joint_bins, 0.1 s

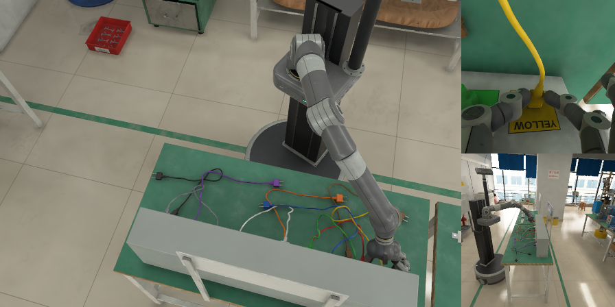R joints -39 71 36 68 -76 37 -33, 493 678 867, 27 36 -89, -56 82 16, 16, tips 0 -21 175, 30 94 176, 0 18 177, -30 94 177. Torso joints 843. Base. Camera 1091 554 2471, -35 -35 -87, -64 77 -5

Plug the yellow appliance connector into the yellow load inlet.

128 130 129 125 129 129 124 1 128 131 126 128 128 128 128 124 125 128 128 128 128 128 128 128
